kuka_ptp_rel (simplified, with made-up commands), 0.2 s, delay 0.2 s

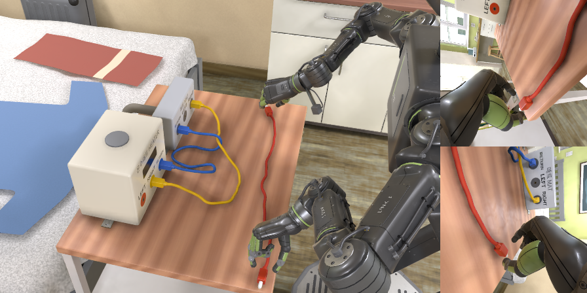R joints 48 65 -80 129 9 -72 41, 426 -288 879, 24 -50 -83, 90 43 0, 22, tips 15 21 124, 15 72 125, 6 43 74, -10 40 66, -21 39 60. L joints 70 65 -114 139 8 -96 75, 336 324 877, 2 55 -83, -100 2 -1, 22, tips 15 -21 124, 16 -73 125, 7 -43 74, -10 -40 66, -22 -39 59. Torso joints 457. Base. Camera 282 970 1809, 18 -73 -66, -97 -25 0

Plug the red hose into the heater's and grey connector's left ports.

R: PTP_REL {A1 0.15, A2 -0.47, A3 -1.60, A4 -1.21, A5 -1.28, A6 0.84, A7 1.18}
R: GRIP(14.7)
R: SET_thumb({thumb_x 0.0, thumb_y 2.5, thumb_z 0.0})
R: SET_index({index_x 0.0, index_y -1.9, index_z 0.0})
L: PTP_REL {A1 -1.12, A2 -0.79, A3 -0.49, A4 -1.36, A5 -1.06, A6 0.53, A7 0.92}
L: GRIP(15.8)
L: SET_thumb({thumb_x 0.1, thumb_y -1.9, thumb_z 0.0})
L: SET_index({index_x 0.0, index_y 1.9, index_z 0.0})
